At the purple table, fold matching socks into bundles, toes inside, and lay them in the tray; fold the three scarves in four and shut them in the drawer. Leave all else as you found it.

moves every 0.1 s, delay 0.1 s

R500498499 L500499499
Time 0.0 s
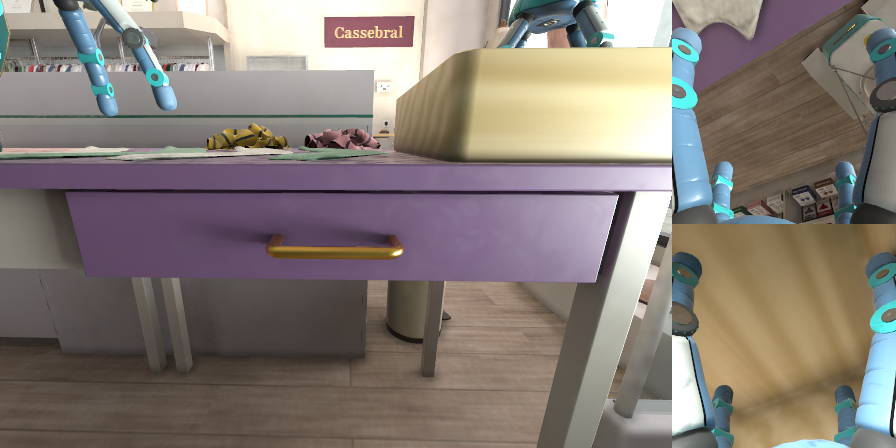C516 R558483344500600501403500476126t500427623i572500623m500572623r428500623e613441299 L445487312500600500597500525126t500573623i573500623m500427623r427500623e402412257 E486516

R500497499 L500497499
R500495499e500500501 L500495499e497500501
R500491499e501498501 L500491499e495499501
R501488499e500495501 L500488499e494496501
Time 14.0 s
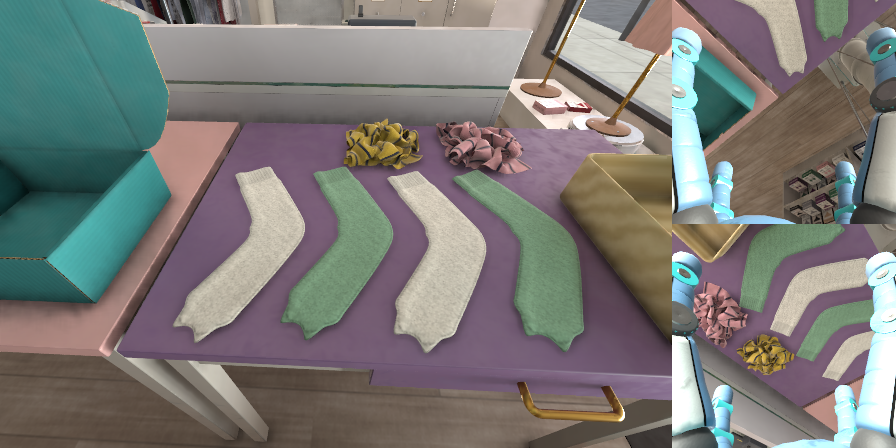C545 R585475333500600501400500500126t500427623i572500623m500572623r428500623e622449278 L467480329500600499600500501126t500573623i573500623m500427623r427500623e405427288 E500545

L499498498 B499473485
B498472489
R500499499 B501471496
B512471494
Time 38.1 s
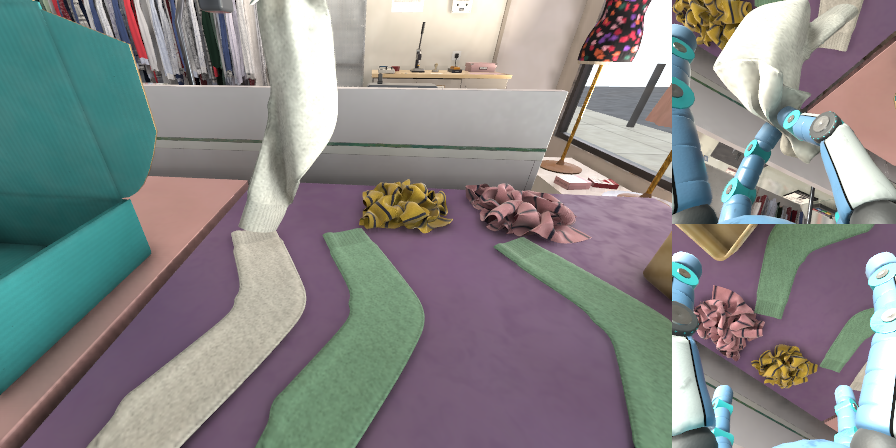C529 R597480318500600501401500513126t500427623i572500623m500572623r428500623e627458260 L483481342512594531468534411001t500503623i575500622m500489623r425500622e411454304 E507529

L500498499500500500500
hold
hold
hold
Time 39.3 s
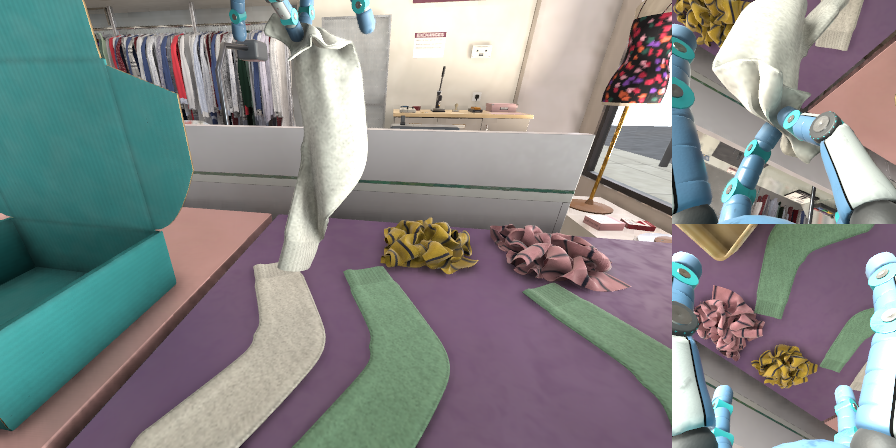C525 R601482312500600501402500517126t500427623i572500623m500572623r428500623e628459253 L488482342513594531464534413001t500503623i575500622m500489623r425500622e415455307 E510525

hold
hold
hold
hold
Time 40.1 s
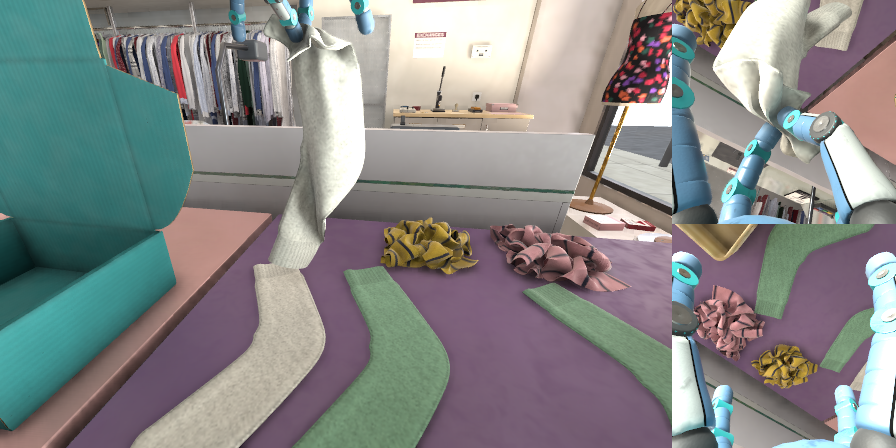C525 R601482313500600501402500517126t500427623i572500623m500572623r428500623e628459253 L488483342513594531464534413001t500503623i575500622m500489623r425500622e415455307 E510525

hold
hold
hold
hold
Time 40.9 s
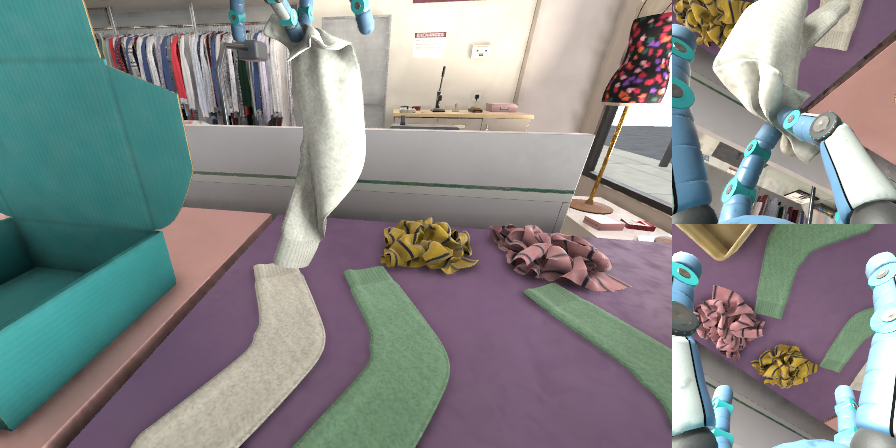C525 R601482313500600501402500517126t500427623i572500623m500572623r428500623e628459253 L488483342513594531464534413001t500503623i575500622m500489623r425500622e414455307 E510525

hold
hold
hold
hold
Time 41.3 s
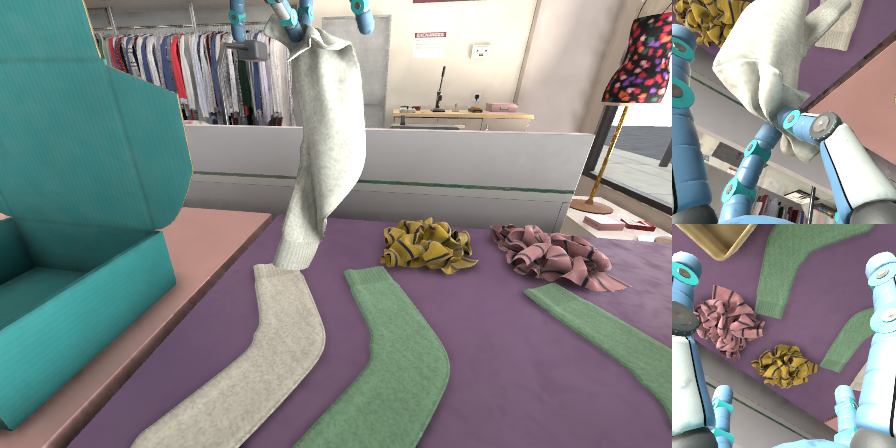C525 R601482313500600501402500517126t500427623i572500623m500572623r428500623e628459253 L488483342513594531464534413001t500503623i575500622m500489623r425500622e414455307 E510525

hold
hold
E503504
E516522
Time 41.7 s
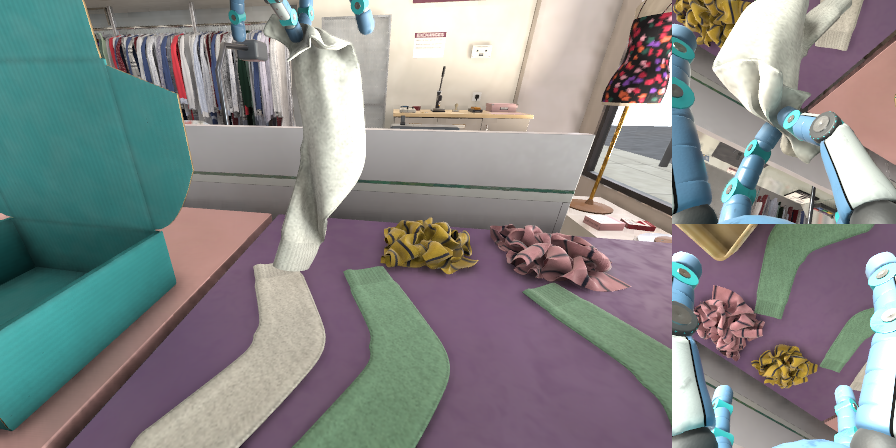C525 R601482312500600501402500517126t500427623i572500623m500572623r428500623e628459253 L488483342513594531464534413001t500503623i575500622m500489623r425500622e415455307 E510525

E534547
E546564
E543561
hold
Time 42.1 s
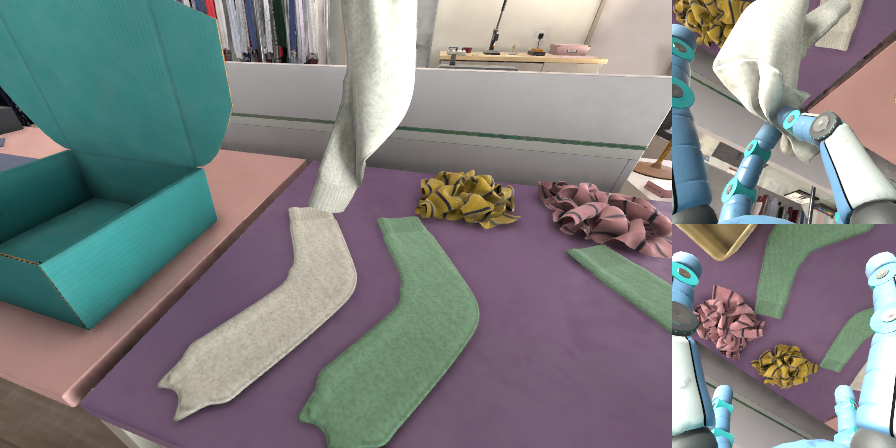C537 R612478299501600500405500531126t500427623i572500623m500572623r428500623e631455237 L504478344518594529452534419001t500503623i575500622m500489623r425500622e426451320 E518536

hold
hold
hold
hold
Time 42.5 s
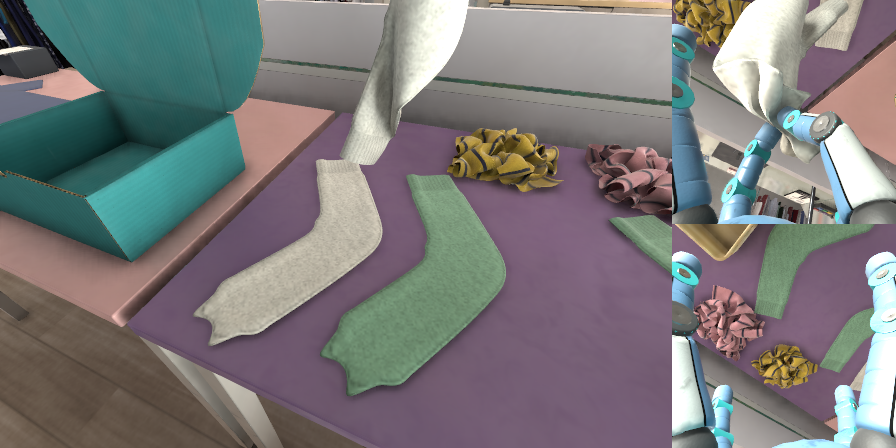C542 R616476293501600500407500537126t500427623i572500623m500572623r428500623e631453229 L512477344519594528446534423001t500503623i575500622m500489623r425500622e433449326 E522542

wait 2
L497501510502499499500
L495504521504499498500
L494506526504499497500
L494505526504498497500
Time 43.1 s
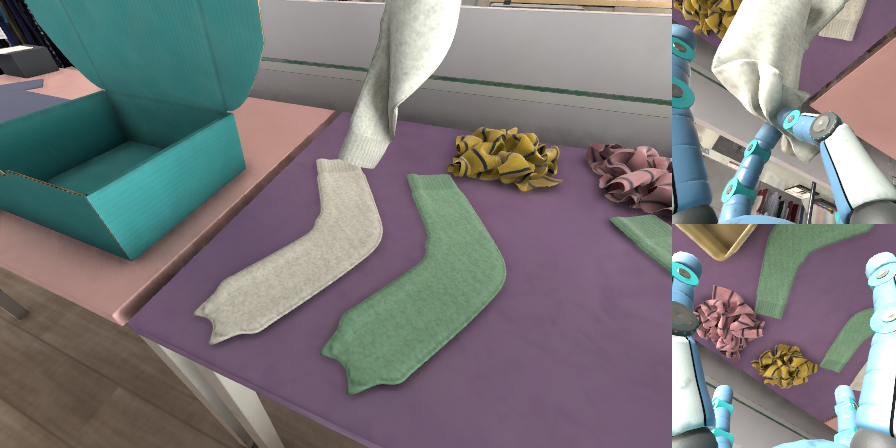C542 R616476293501600500407500537126t500427623i572500623m500572623r428500623e631453229 L511478351521593531448538423001t500503623i575500622m500488623r425500622e431450326 E522542

L494505524504498498500
L494505524504499498500
L494505525504499497500
L493505525504498497500
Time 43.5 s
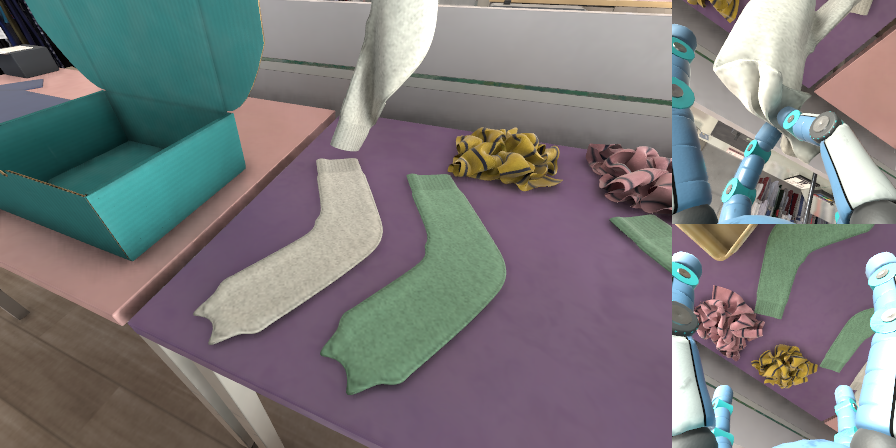C542 R616476293501600500407500537126t500427623i572500623m500572623r428500623e631453229 L508481363524590537451544424001t500503623i575500622m500488623r425500622e428453327 E522542

L494505525504498498500
L494504525504499498500
L494505524504499497500
L494505523504498497500
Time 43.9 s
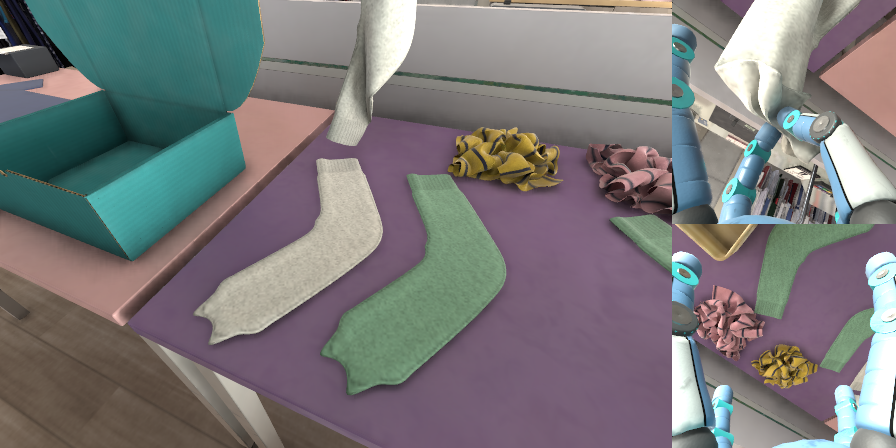C542 R616476293501600500407500537126t500427623i572500623m500572623r428500623e631453229 L506484374526587542455550426001t500503623i575500622m500488623r425500622e426456327 E522542

L497504514
L499503505
L500503500
L500503498
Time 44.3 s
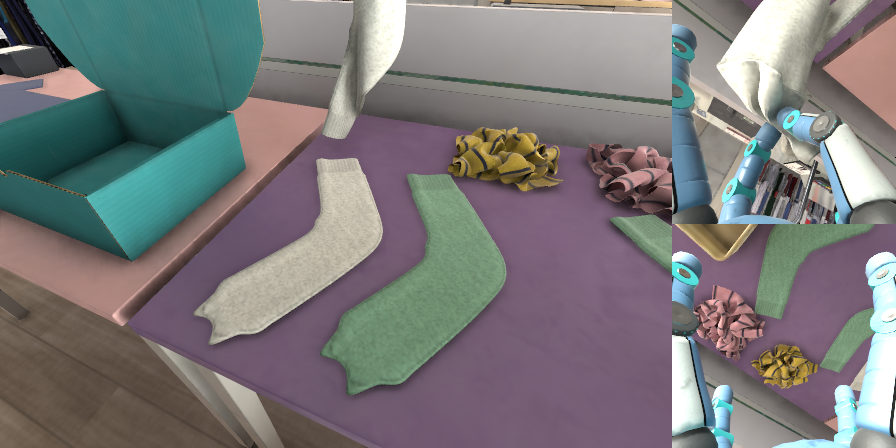C542 R616476293501600500407500537126t500427623i572500623m500572623r428500623e631453229 L504486380527585545457552427001t500503623i575500622m500488623r425500622e426458327 E522542

L500505497
L500506496
L499509494499500500500e496503500
L499512492499500501500e497503500
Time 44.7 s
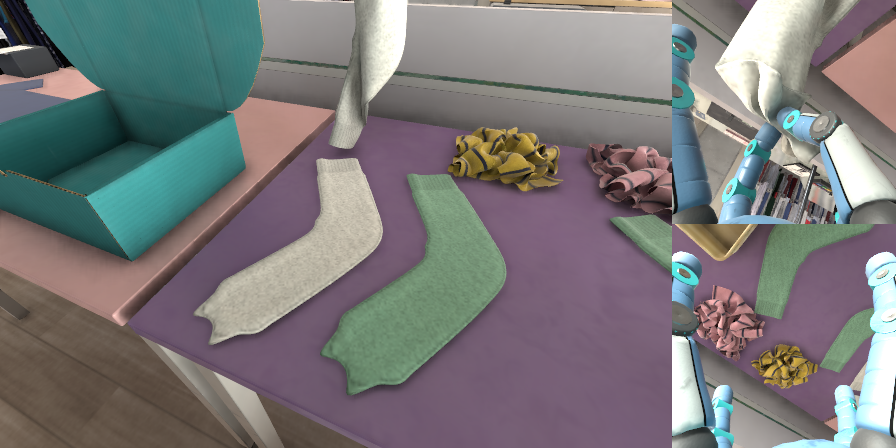C542 R616476293501600500407500537126t500427623i572500623m500572623r428500623e631453229 L505489379527585545457552427001t500503623i575500622m500488623r425500622e425459327 E522542

L500513492499500501500
L500513490498500501500
L499512486497500502500
L499511483496499502500
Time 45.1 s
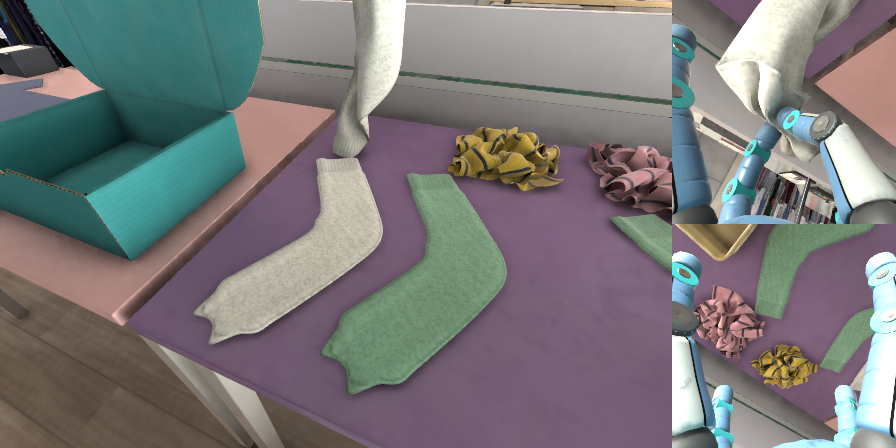C542 R616476293501600500407500537126t500427623i572500623m500572623r428500623e631453229 L505496375525587542456549425001t500503623i575500622m500488623r425500622e424461327 E522542

L499510481496499502500
L499510481496500502500
L498511481496500502500
L498511481496499502500
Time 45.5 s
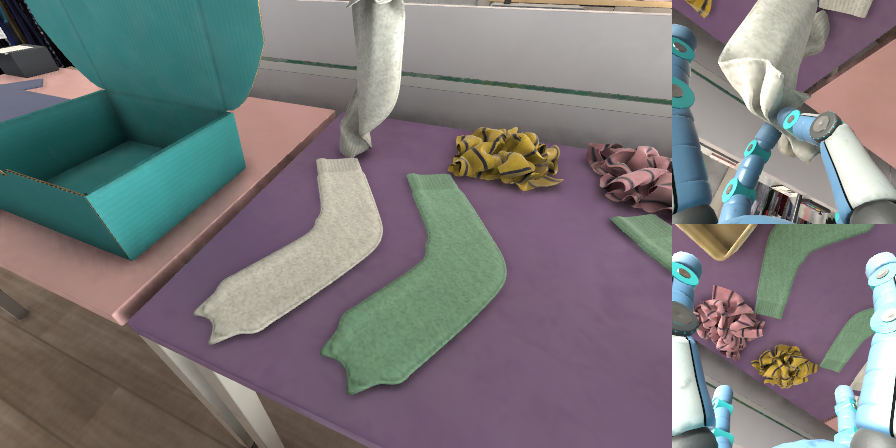C542 R616476293501600500407500537126t500427623i572500623m500572623r428500623e631453229 L504501367522590537455543422001t500503623i575500622m500488623r425500622e424463327 E522542

L498511481496499502500
L499511481496499503500
L499511481497500503500
L499511481497500502500
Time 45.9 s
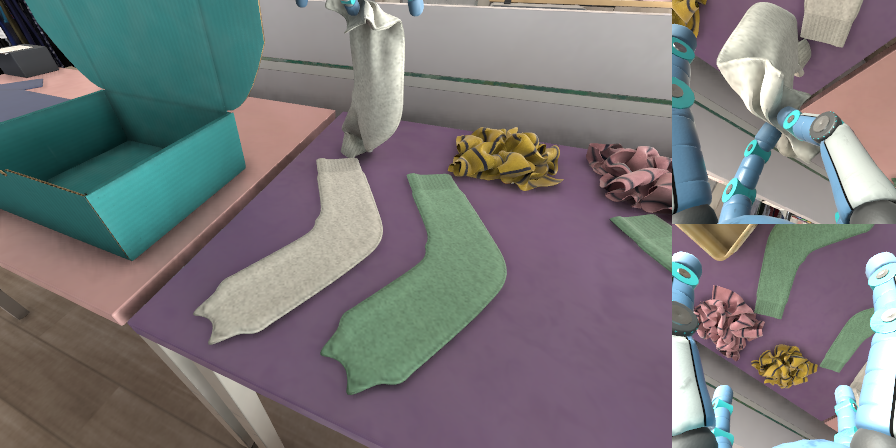C542 R616476293501600500407500537126t500427623i572500623m500572623r428500623e631453229 L504507359518593532454537419001t500503623i575500622m500488623r425500622e423466327 E522542

L498510482496499502500
L498510481496499502500
L499511481496499502500
L499511482496499502500e502502500
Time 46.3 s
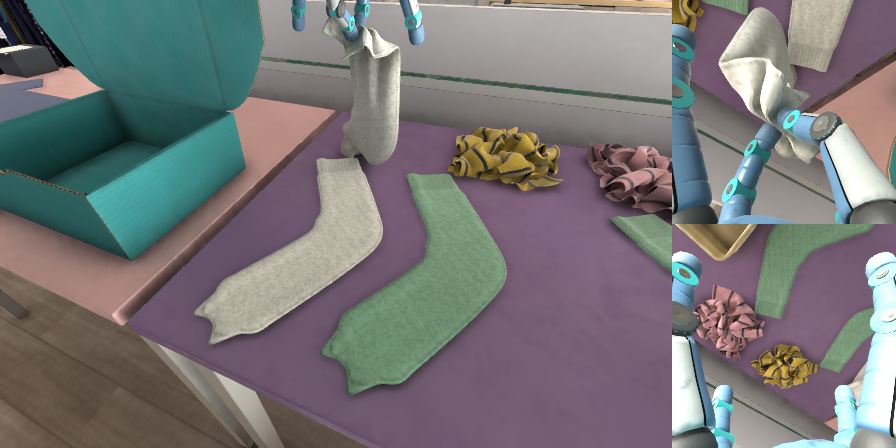C542 R616476293501600500407500537126t500427623i572500623m500572623r428500623e631453229 L503512351515595527454531417001t500503623i575500622m500488623r425500622e423468327 E522542

L498512482496500502500
L496512484497500502500
L496514484497500502500
L496514484496500502500
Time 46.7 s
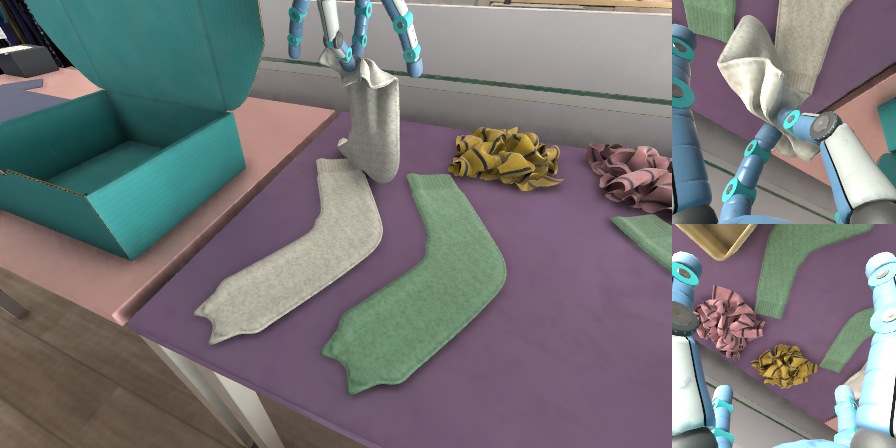C542 R616476293501600500407500537126t500427623i572500623m500572623r428500623e631453229 L502518343512597522454525415001t500503623i575500622m500489623r425500622e423471327 E522542

L495514484496499502500
L495514484497499502500
L496514484497500501500
L496513484497500501500
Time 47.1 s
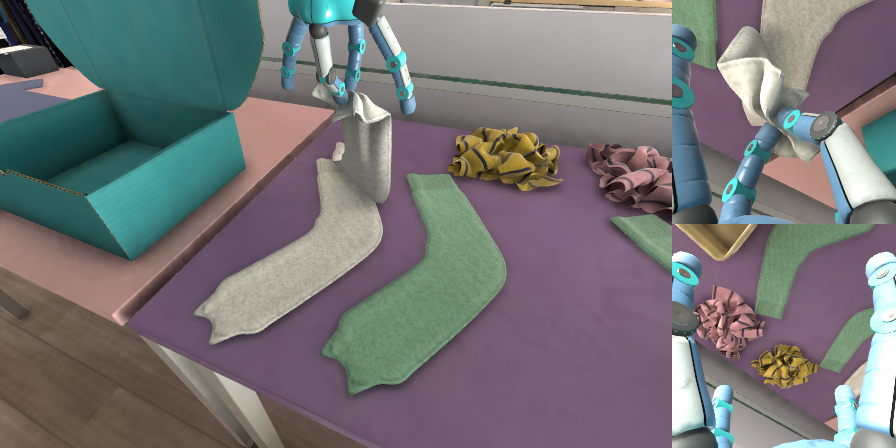C542 R616476293501600500407500537126t500427623i572500623m500572623r428500623e631453229 L500525336509598517454519413001t500503623i575500622m500489623r425500622e423474326 E522542

L495514484497500502500
L496514484497500502500
L496514484496499502500
L495513484496499502500
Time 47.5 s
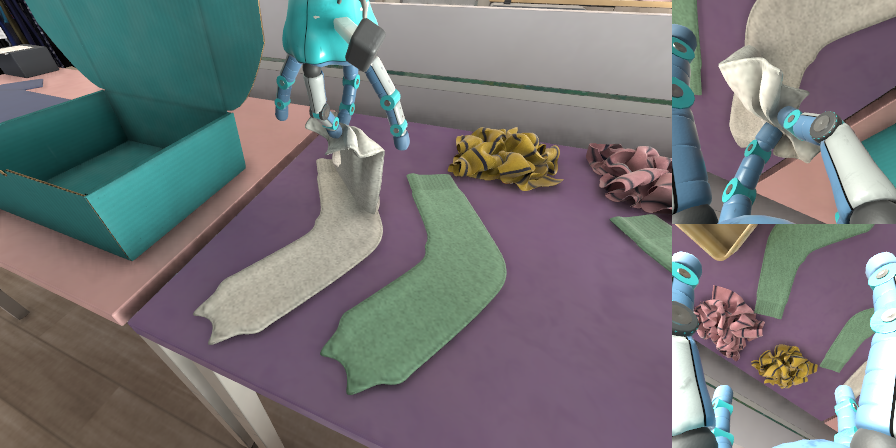C542 R616476293501600500407500537126t500427623i572500623m500572623r428500623e631453229 L498532329506599512453514413001t500503623i575500622m500489623r425500622e422478325 E522542

L495513485497500502500
L494514486497500501500m500533474
L491514487497500501500
L488514488498500501500
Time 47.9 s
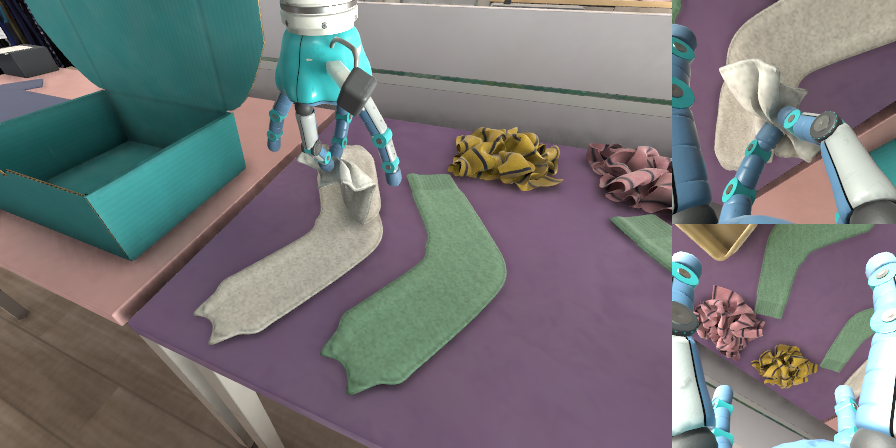C542 R616476293501600500407500537126t500427623i572500623m500572623r428500623e631453229 L496539323504600507454508412001t500503623i575500622m500489622r425500622e421483324 E522542

L487514489498500501500
L488514489498500501500
L488514489498500501500
L488514489498500501500
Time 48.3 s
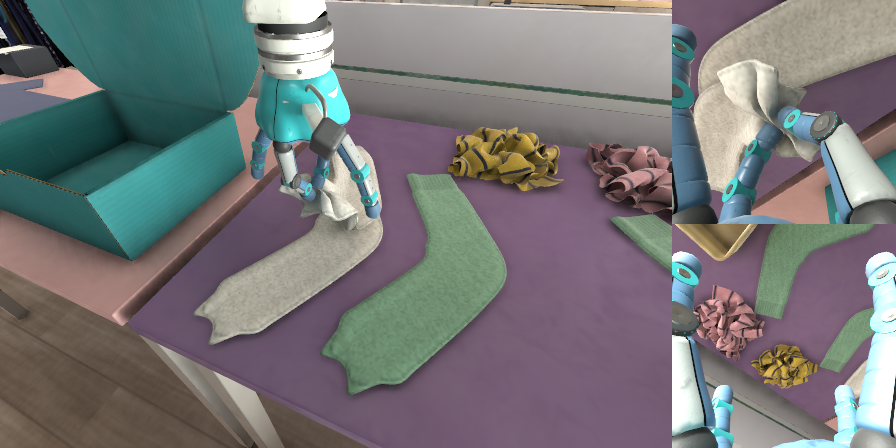C542 R616476293501600500407500537126t500427623i572500623m500572623r428500623e631453229 L490545318502600504454505412001t500504623i575500622m500489622r425500622e417487323 E522542

L487513490498500501500
L487513490498500501500
L488514490498500501500
L489513490
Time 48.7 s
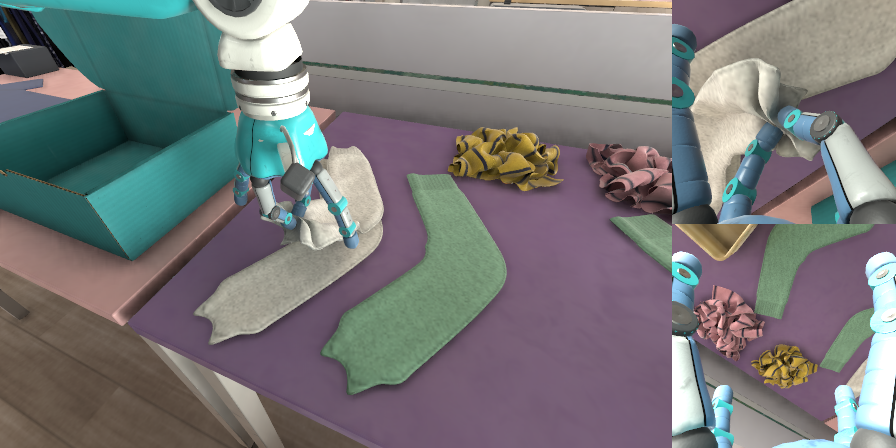C542 R616476293501600500407500537126t500427623i572500623m500572623r428500623e631453229 L485552314501600501453501411001t500504623i575500622m500489622r425500622e413490321 E522542

L490511491
L490510491500500501500
L491510491
L491511491
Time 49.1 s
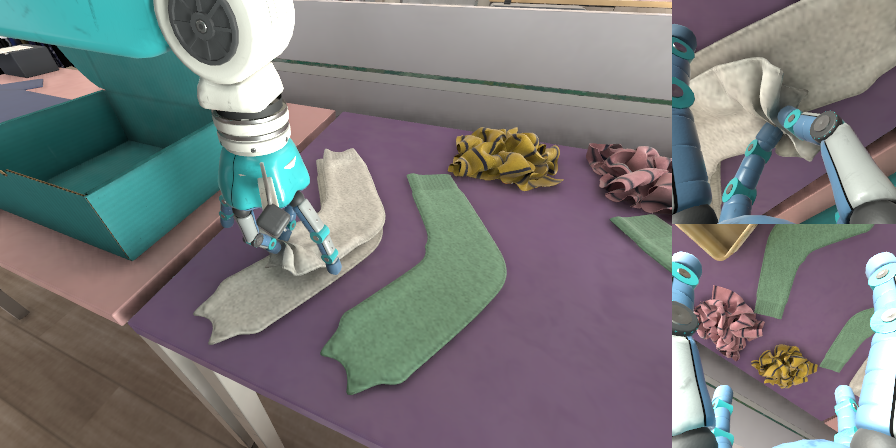C542 R616476293501600500407500537126t500427623i572500623m500572623r428500623e631453229 L480558310500600500454500411001t500504623i575500622m500489622r425500622e409493319 E522542

L491510492e492502497
L491509492
L494505495
L498501498
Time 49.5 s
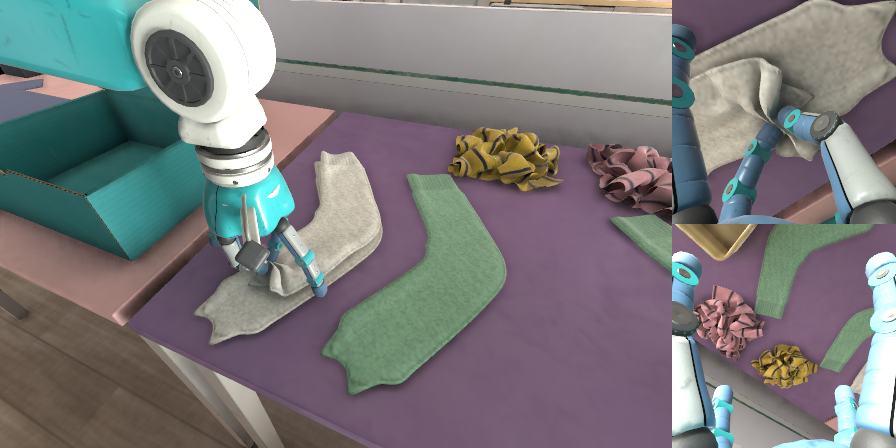C542 R616476293501600500407500537126t500427623i572500623m500572623r428500623e631453229 L477563306500600500453500412001t500504623i575500622m500489622r425500622e406495317 E522542

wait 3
L499500498
L498502497
L497502496
L497502496
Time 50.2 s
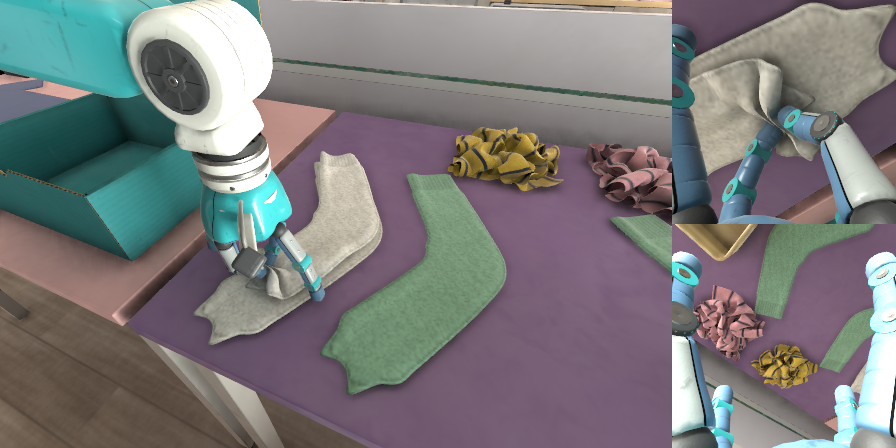C542 R616476293501600500407500537126t500427623i572500623m500572623r428500623e631453229 L476563306500600500453500411001t500504623i575500622m500489622r425500622e406495316 E522542

L498501497
hold
hold
L499499498
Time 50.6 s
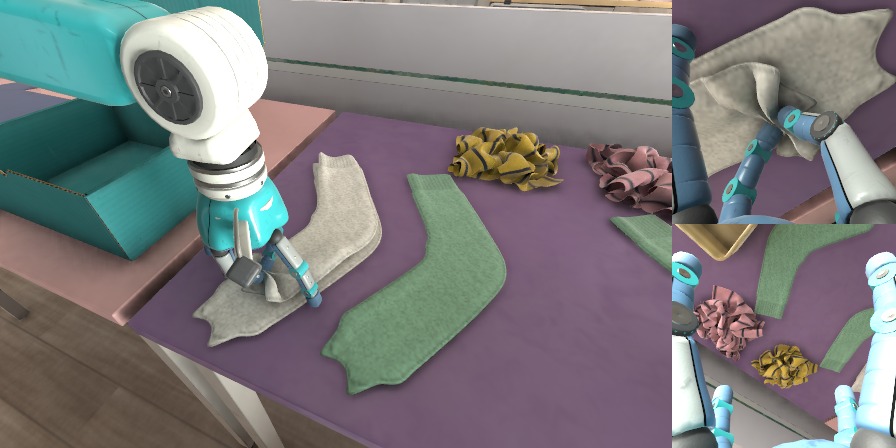C542 R616476293501600500407500537126t500427623i572500623m500572623r428500623e631453229 L476564305500600500453500411001t500504623i575500622m500489622r425500622e405496316 E522542

L498499497t500482486i503500498m500526481r497500498
L498499497t500504497i512500494m500503495r488500494
L498499497t500528500i512500493m500479501r488500493
L498499496t500533500i514500491m500472501r486500491
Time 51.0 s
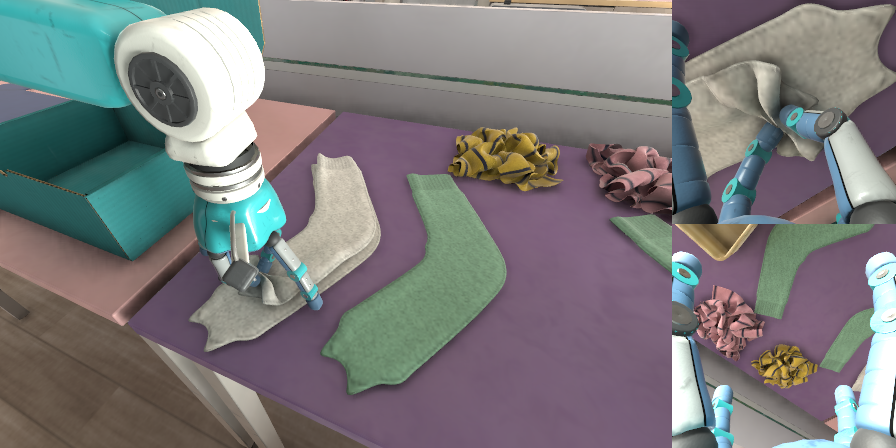C542 R616476293501600500407500537126t500427623i572500623m500572623r428500623e631453229 L475564304500600500453500411004t500507622i582500619m500490621r418500619e405496316 E522542

L498498496t500528500i509500493m500470502r492500494
L498498497t500513499i509500493m500484500r493500494
L498499497m500494500
L498499497
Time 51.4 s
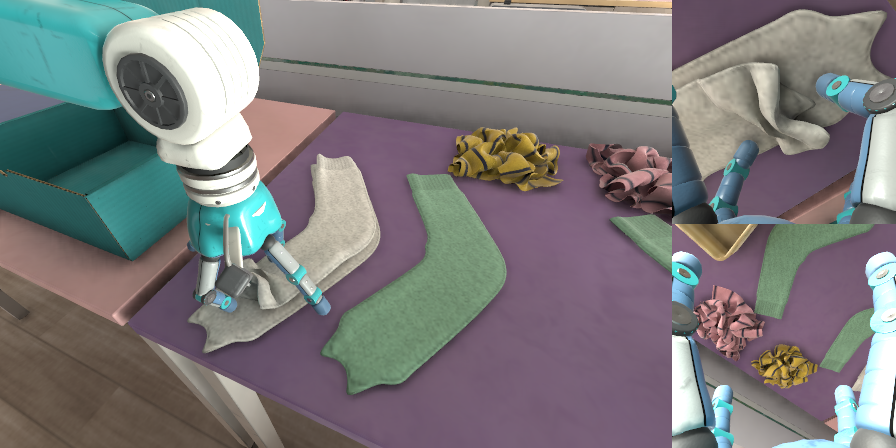C542 R616476293501600500407500537126t500427623i572500623m500572623r428500623e631453229 L474564303500600500453500412063t500538623i594500611m500462623r409500613e404496315 E522542

L498499497r496500497
L498499496m500501500
L498499496
L498498497r497500497
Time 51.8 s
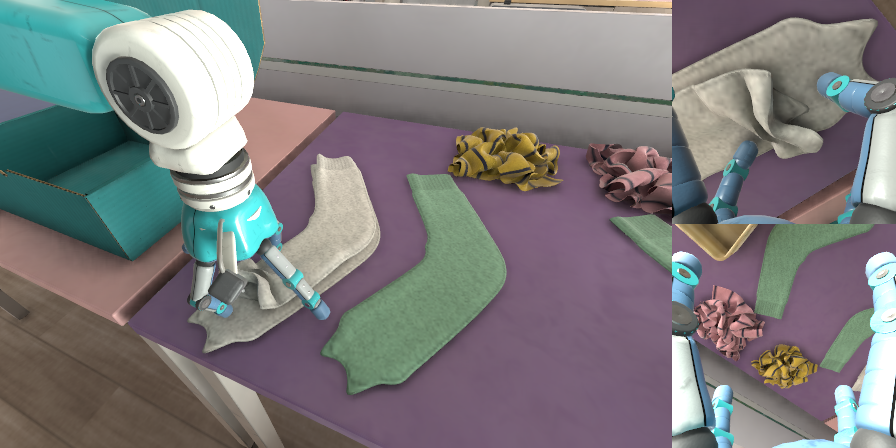C542 R616476293501600500407500537126t500427623i572500623m500572623r428500623e631453229 L473564301500600500454500411063t500538623i596500609m500462623r407500612e404496315 E522542

L498498497r497500497
L498499497r497500497
L498499496
L498499496
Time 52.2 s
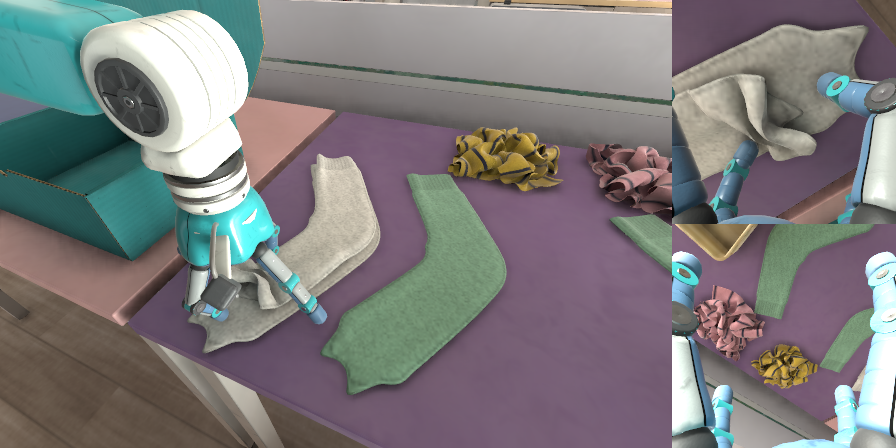C542 R616476293501600500407500537126t500427623i572500623m500572623r428500623e631453229 L473564300500600500453500411063t500538623i596500609m500462623r407500611e403497315 E522542

L498499497
L498499497
L498499497
hold
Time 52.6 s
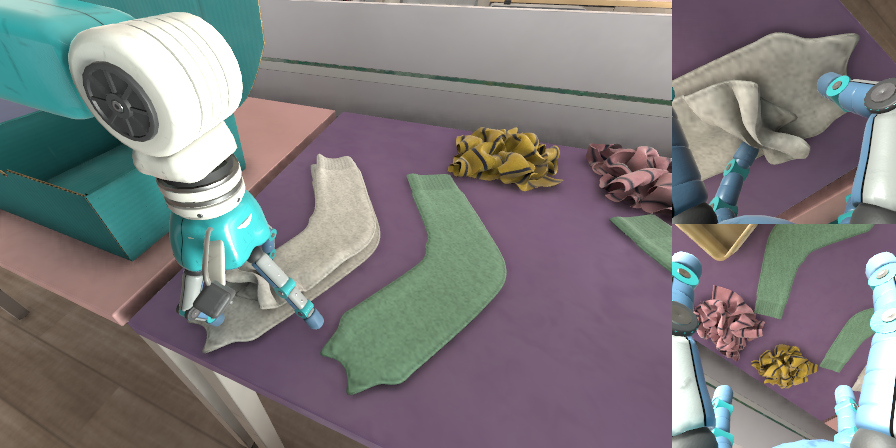C542 R616476293501600500407500537126t500427623i572500623m500572623r428500623e631453229 L472564299500600500453500411063t500538623i596500609m500462623r407500611e402497314 E522542

L499498499
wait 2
L501499501t500497500m500504500
L501498502t500489500m500512500
L501498502
